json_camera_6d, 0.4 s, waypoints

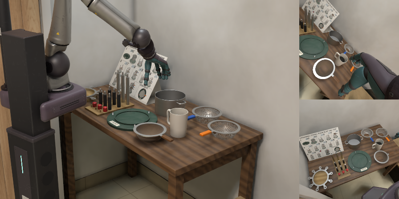R 18 -87 1874, -1 93 36, 59 -29 75, 96, tips 15 -12 123, 21 106 124, 4 106 125, -13 107 122, -28 104 102. Base. Camera 937, 1 -93 -36
{"arm": {"position": [0.018, -0.087, 1.874], "rotation": [-0.806, -0.226, 0.547, 0.592, -0.286, 0.754], "gripper": 0.096, "thumb": [0.015, -0.012, 0.123], "index": [0.021, 0.106, 0.124], "middle": [0.004, 0.106, 0.125], "ring": [-0.013, 0.107, 0.122], "little": [-0.028, 0.104, 0.102]}, "base": [0.000, 0.000, 0.000]}

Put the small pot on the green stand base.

{"arm": {"position": [0.016, 0.010, 1.912], "rotation": [-0.806, -0.225, 0.547, 0.592, -0.287, 0.753], "gripper": 0.096, "thumb": [0.015, -0.012, 0.123], "index": [0.021, 0.106, 0.124], "middle": [0.004, 0.106, 0.125], "ring": [-0.013, 0.107, 0.122], "little": [-0.028, 0.104, 0.102]}, "base": [0.000, 0.000, 0.000]}
